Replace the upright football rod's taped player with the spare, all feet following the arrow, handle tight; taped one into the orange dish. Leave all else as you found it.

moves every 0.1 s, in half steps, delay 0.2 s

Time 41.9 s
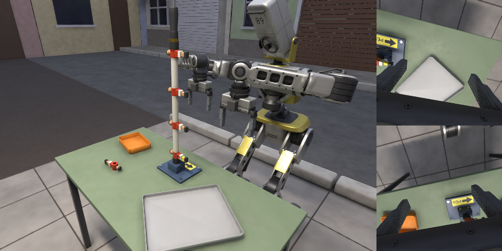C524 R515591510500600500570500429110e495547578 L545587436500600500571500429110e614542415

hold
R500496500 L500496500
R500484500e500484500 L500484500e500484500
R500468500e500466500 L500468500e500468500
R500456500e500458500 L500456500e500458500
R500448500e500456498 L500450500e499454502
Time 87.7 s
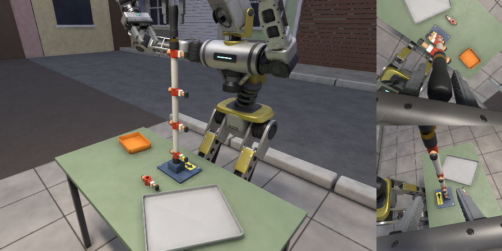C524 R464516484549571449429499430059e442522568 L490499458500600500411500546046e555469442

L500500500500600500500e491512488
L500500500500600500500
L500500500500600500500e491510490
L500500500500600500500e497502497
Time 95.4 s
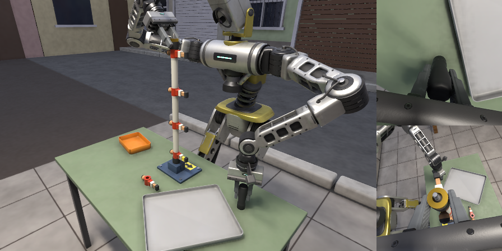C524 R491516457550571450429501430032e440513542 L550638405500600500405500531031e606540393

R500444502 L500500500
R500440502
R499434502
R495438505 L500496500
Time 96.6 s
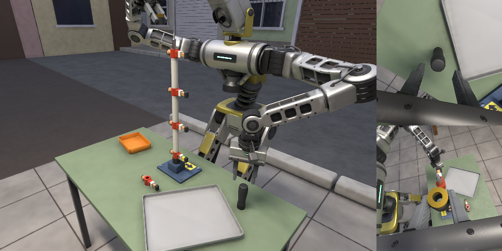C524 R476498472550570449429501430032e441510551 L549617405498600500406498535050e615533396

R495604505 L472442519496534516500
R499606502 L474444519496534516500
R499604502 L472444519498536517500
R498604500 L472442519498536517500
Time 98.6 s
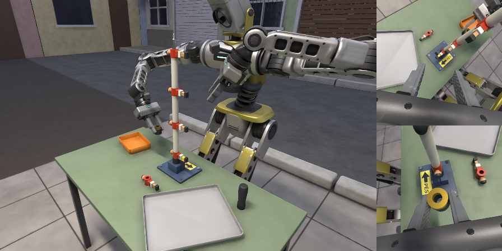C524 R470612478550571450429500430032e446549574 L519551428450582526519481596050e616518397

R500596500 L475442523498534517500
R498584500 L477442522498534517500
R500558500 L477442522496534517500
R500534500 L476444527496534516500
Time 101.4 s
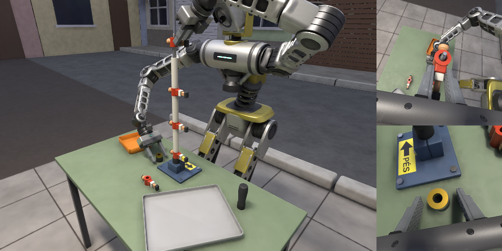C524 R470645478550571450429500430060e449565564 L493511454451571550571499571018e581499398

R500454500 L488456441
R501428498 L484482417
R501408498500500498494 L481506406
R505398495497500497500e489450523 L482534408500496500500
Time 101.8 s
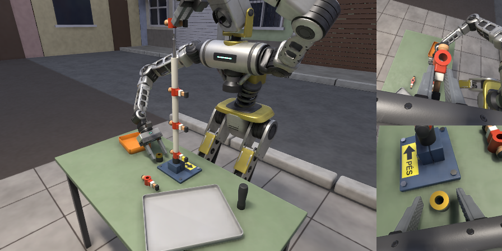C524 R470640478549571450429500430060e448562566 L492497448451571550571499571018e579495401

R508396492497500497500e491452521 L484558419500494500500
R510396491497500495500e494458518 L488578443498492500500
R512396489495500495500 L491594463498490500500
R512396489495500495500 L496600474500488500500
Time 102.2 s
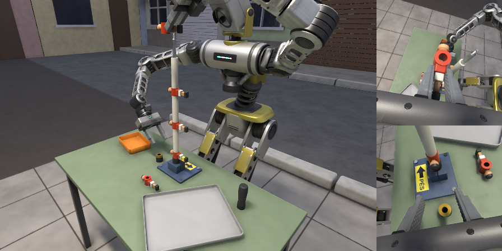C524 R471618477550570449428500430054e446551571 L488504428450571549569499572018e578501398

R512398489497500495500 L497602478500488500500e531542484
R512398489497498495500 L497602480500488500500e532536488
R510398489495498495500 L497602480500488500500
R510396489495500495500 L497602478500490500500
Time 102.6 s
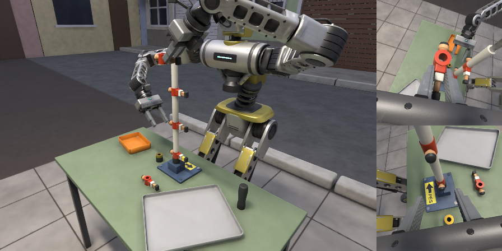C524 R473595475552566446428500430054e445544575 L487525421445571545563500578018e585511394

R512396489495500495500 L497602478500490500500
R512398489 L497602478500488500500
R512398489497500495500 L497600478500488500500
R512396489495500495500 L497602478500488500500
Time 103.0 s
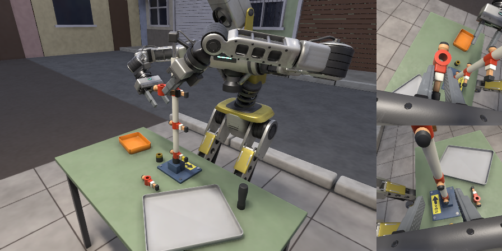C524 R475572472555563444429500430054e444539575 L486548417442571540556499583018e589520392

R513400486495500495500e491474480 L497602478500488500500e504532501
R525410475e485474463 L497602478500490500500e500530500
R536426462497500497500e482480445 L497600478500490500500
R545458450e483486438 L497602478500488500500
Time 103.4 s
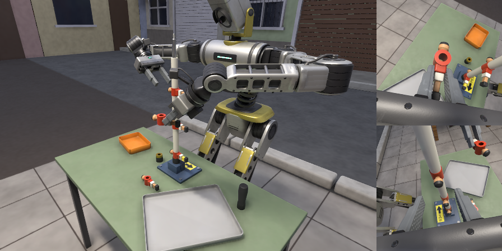C524 R478550470556559442428500430054e443534572 L485571412439571535549499587018e591528391

R549486449e485490438 L497602478498488500500
R541498459e490492451 L497602480498490500500
R526500473500500500464 L497600480500490500500
R511502487 L498602484500490500500
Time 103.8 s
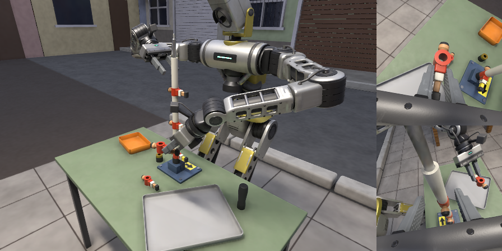C524 R488539460557558442428501430054e439530558 L484594407436571530541499591018e590537391

L499602486500492500500
L498602492
L499602496500498500500
L500596498
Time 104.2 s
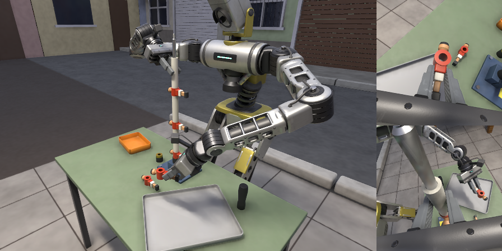C524 R491539456557558442428501430023e438529554 L484616404434571525535499594018e586548393

L500582498
L502558500
L502534500
L500522498
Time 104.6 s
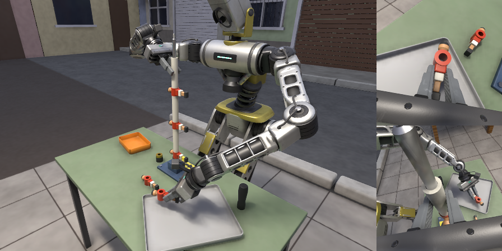C524 R491539457557558442428501430023e438529554 L484637403434571525535499594018e582562399

L500516500
L500508500
hold
L500500500
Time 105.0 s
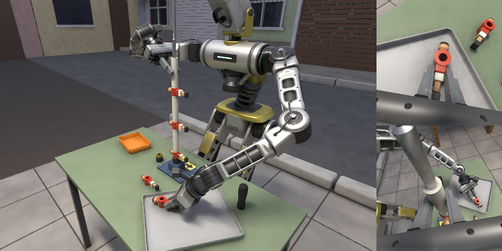C524 R491539457557558442428501430023e438529554 L484644403434571525535499594018e581567401

hold
R500496500 L500500500500500500532
R500478500 L500500500
R500456500
R502430500
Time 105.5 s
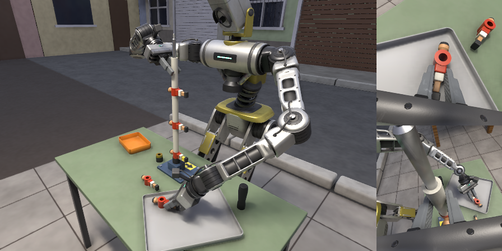C524 R491539457557558442428501430023e438529554 L484644403434571525534499594027e581567401

R502410500
R500402500
R500400500 L500496500
R500400500e508450473 L500476500
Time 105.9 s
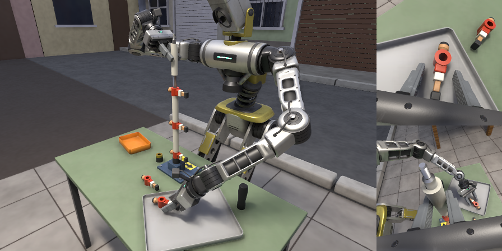C524 R491525457557558442428501430023e438523550 L484644403434571525534499594050e581567401

R502400500498500499500e512446472 L500450500
R502402500e514448474 L504422507500502500500
R497410503 L510404516500506500500
R481430523500500500500 L519400528500510500500
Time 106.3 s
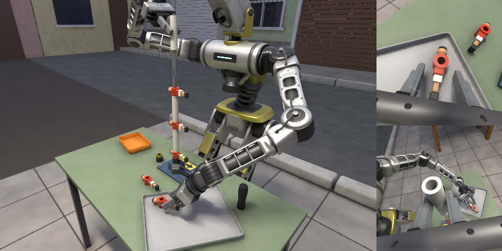C524 R491503457557558442429501430023e440512544 L484638403434571525534499594050e582563399

R464454546 L528404540500514500500e534430479
R446482567 L530404548500516500500e535436485
R440506574 L531404550500518500500
R443534572 L533408550501518498500
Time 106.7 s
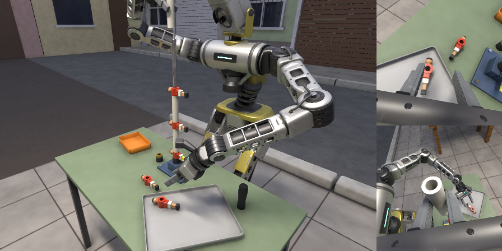C524 R488488460557558442429501430023e442506544 L487620408435571528539500592050e589548393

R451558561 L532406548502518500500
R465580543 L530406548500518500500
R479596524 L530406548500518500500
R487602514 L530406548502516500500
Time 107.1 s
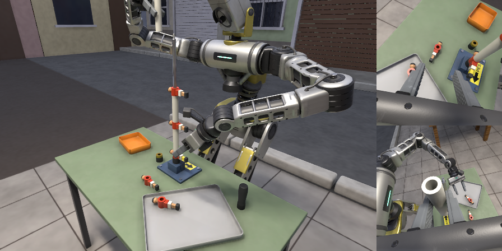C524 R475493477557557441428500430023e441514559 L495596420440571537552500586050e597537392

R491604513 L532406548502516500500e519462503
R491604513 L532406548500518500500
R489602513 L527408551500518500500
R489602513 L505424561502514500500
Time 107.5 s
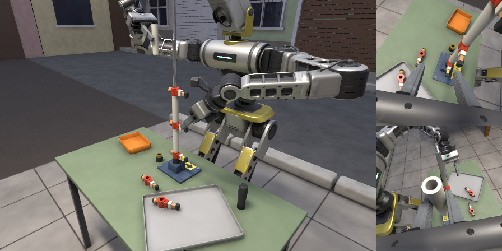C524 R471515481558557442429500430023e443526572 L502575430445571544562500579050e603529392

R491602513 L476444570502510500500
R489602513 L454470571
R489602513 L445492561500502500500e419474499
R491604513 L455500544
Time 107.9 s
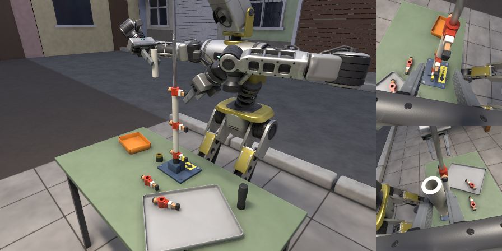C524 R469538484558557442429500430023e448531583 L503558443450571549570499571050e599523392

R489602513 L472500528500500502463
R491602513 L487500514
R491602513
R489602513
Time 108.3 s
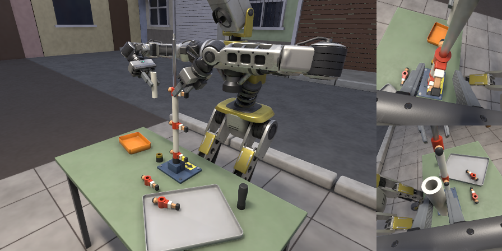C524 R467561487558557442429501430023e452533589 L494557454450571550571500571041e585519392

R488602511
R490602511e491512488 L500500500500500500494
R490602511e492520483
R490602509e491530482
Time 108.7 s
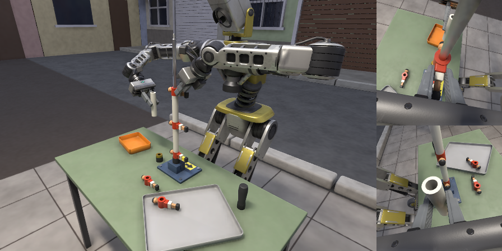C524 R465584490558557442429501430023e452537589 L493557454450571550571500571018e584519392

R494606510e490534478
R497602505
R499602502
R498596500
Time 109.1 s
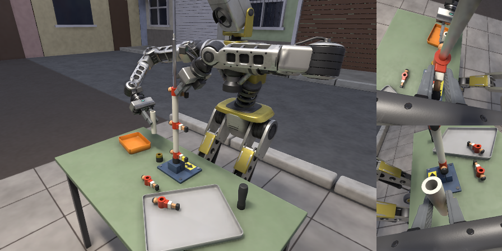C524 R463607492558557442429501430023e450542585 L493557454450571550571500571018e584519392

R500584502
R500558500
R500534500
R500520500
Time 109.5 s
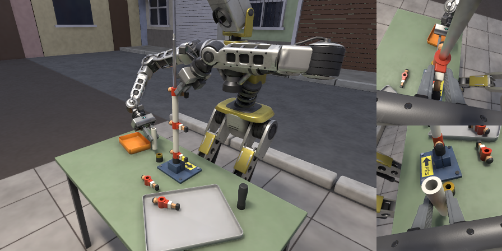C524 R463628492558557442429501430023e449553579 L493557454450571550571500571018e584519392

R500516500
hold
R500502500
hold
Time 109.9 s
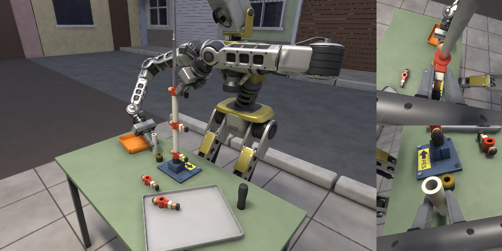C524 R463634492557557442429500430023e450556576 L493557454450571550571500571018e584519392

hold
R500500500500500500531 L500482500
L500458500
L500434500
L500416500
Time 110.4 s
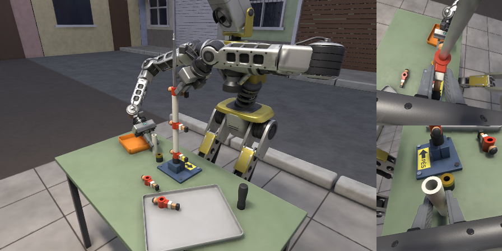C524 R463634492558557442429500430029e450556576 L493556454450571550571500571018e584518392

L500408500
R500496500 L500406500e495458512
R500478500 L498406500e493456514
R500454500 L498404500
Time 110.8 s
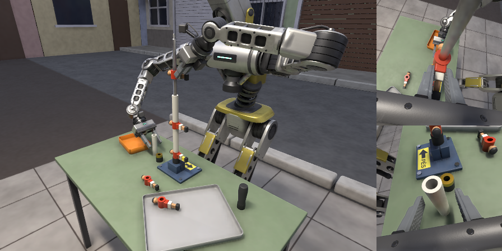C524 R463634492558557442429500430054e450556576 L493539454450571550570500571018e584512394

R500428500 L500406502
R500406498 L500406500
R506400490 L500410500
R515404478 L501416496
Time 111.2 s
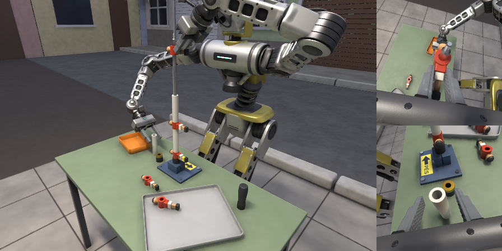C524 R463625492557557442429500430054e449551580 L493517454450571550571500571018e582503397

R524410465 L507434471
R532414455 L515456443
R537418448e487484482 L523482418e529510491
R537418448 L527506407e535520485
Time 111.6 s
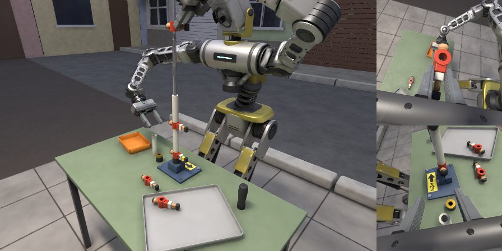C524 R466603488557558442429500430054e450543584 L494499452450571550571500571018e579496400

R535418448 L525534409e536534481
R539422447 L522558421
R545434442 L515578445
R552448436 L510594465
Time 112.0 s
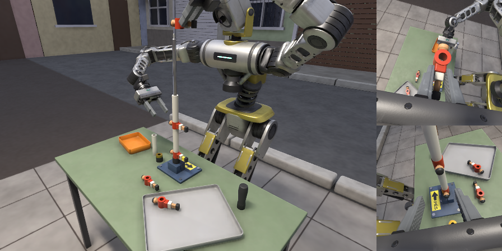C524 R474585476557558442429500430054e447540579 L500500433450571550571500571018e587501397

R555470437 L506602476
R553490446 L505602478
R539500459 L505602480e530540495
R525502475500500500464 L505602480
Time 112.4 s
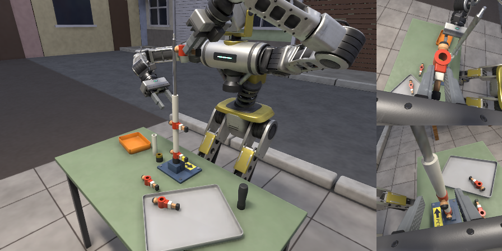C524 R485574463557558442429500430054e441540566 L502520423450571550571500571018e594513393

R512500489 L505600480
L505600480
L507602480
L507602480
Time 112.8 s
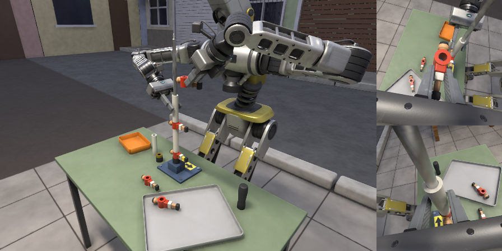C524 R491574457557558442429500430024e439541558 L503542419450571550571500571018e600522392

R500500500500500498494 L505602480e511530502
L505602480e509528502
L507602478e502532501
L507602478e496534501
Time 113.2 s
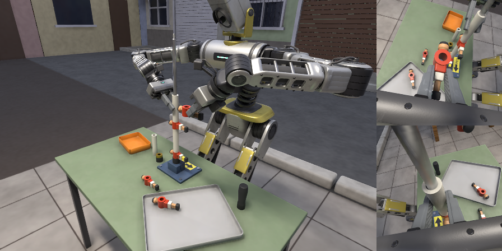C524 R491574457558557442429500430023e440541558 L505565415450571550571500571018e604530392

L505600480
L505600480
L505602480
L506602482
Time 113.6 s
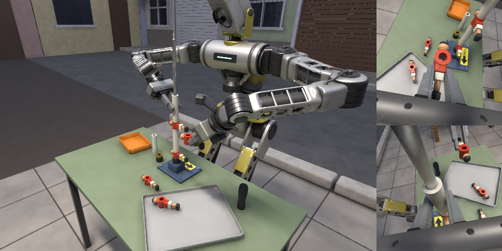C524 R491574457558557442429500430023e440542558 L506588410450571550571499571018e604538393

L504602484
L503602487
L502602491
L501602496e470544511
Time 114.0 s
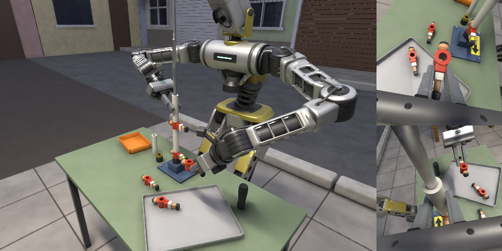C524 R491574457558557442429500430023e440542558 L507611406450571550571500571018e601547394

L502594500
L500584500
L500560500
L500534500
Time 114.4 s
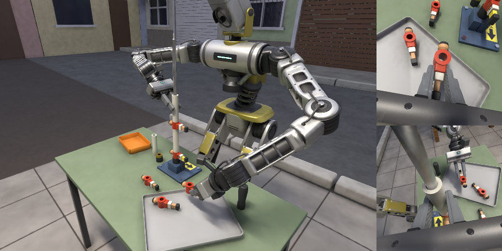C524 R491574457558557442429500430023e440541558 L507633405450571550571500571018e594558396

L501520498
L500516500
L500510500
hold
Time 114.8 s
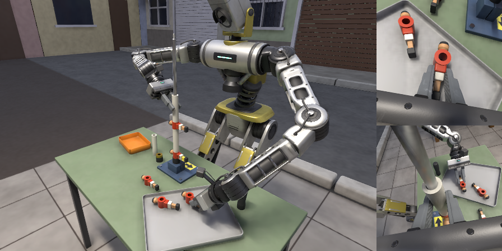C524 R491574457558557442429500430023e440541558 L507643405450571550571500571018e591564399

hold
R500478500 L500500500500500498532
R500454500
R500428500 L500500500
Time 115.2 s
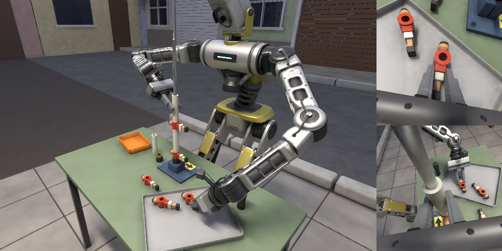C524 R491574457558557442429500430023e440541558 L507644405450571550570500571018e590564399

R500408500e496458491
R500400500
R500398500 L500496500
R500398500500500500500 L500478500
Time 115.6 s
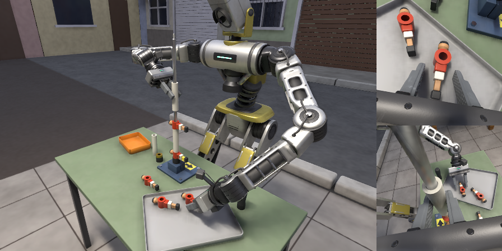C524 R491559457558557442429501430023e439535557 L507644405450571550571499571050e590564399

R502398500 L500456502
R502398500 L500430508
R500400500e503450479 L500412518
R500400500 L501410537
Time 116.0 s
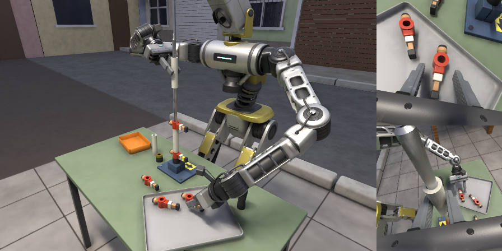C524 R491536457557558442429500430023e438527554 L507639405450571550570499571050e593562398

R500398500 L502418557
R500400500 L502424567
R500400500 L503424569e517456492
R502402500 L501426570
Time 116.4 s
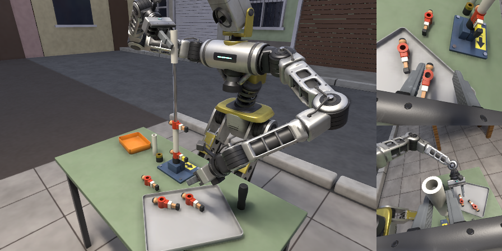C524 R491514457558558442429501430023e439516549 L508620413450571550570500571050e600551395

R498408499 L501426570
R473430490 L501426570
R443454479 L495432571
R420482468 L473450575
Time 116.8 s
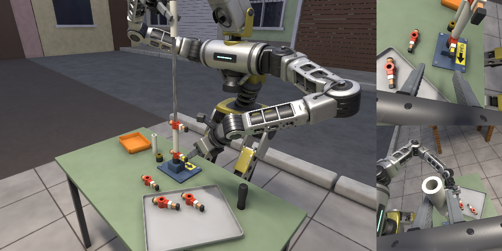C524 R491492457558558442429501430023e442506542 L508603428450571550570500571050e603542393

R410506462 L453470575
R411536464500504500500e495516489 L445486569
R423560471500508500500 L448496558
R446578480498510500500 L461500541
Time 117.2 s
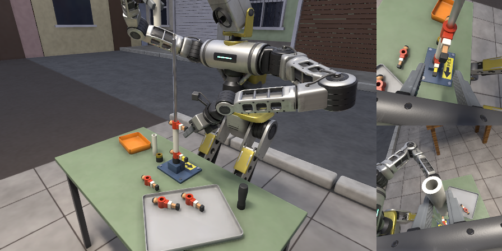C524 R475487451558557442429501430023e443504535 L503592444451571550571500571050e596538392

R468594485500510500500 L475500525500500502463e462496503
R477602491500510500500 L488500511
R480604495500512502500
R482602494500512500500
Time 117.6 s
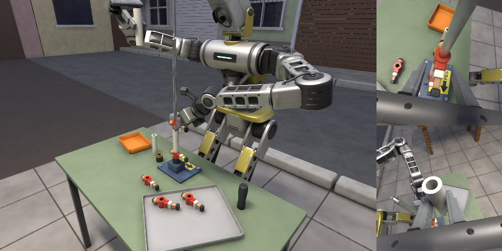C524 R463504446554557438425501434023e440513538 L494592454450571550571500571032e582537392

R482602492500510500500
R482602492500510500500 L500500500500500500494
R482602492500512500500e499538529
R482602494500512500500e500530527
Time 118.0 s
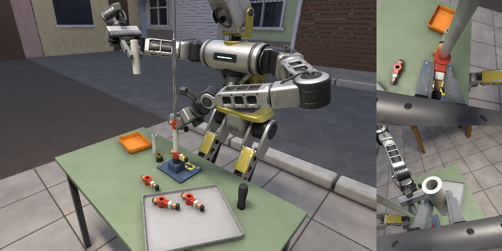C524 R458527444549557434419500441023e438524546 L493592454450571550571500571018e582537392

R482602494500510500500e500534518 Le502502500
R480602493500510500500
R480602493500512500500
R482604494500512500500
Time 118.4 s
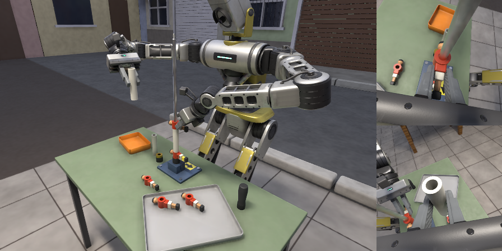C524 R454549442543557430415500448023e438533551 L493592454450571550571500571018e582537392

R482602494500512500500
R480602493500512500500
R482602492500510500500
R482602494500510502500
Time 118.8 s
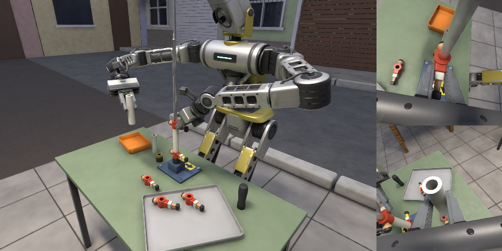C524 R450572441537557427410501456023e439542553 L493592454450571550571500571018e582537392

R482602494500510502500
R484604496500510500500
R489604497500508500500e515546484
R493604498e516544480
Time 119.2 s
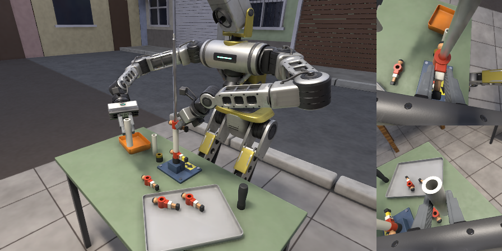C524 R446595439531557424407500463023e441551551 L493592454450571550571500571018e582537392

R496602499500502500500e521552478
R498596500
R500584500
R500558500
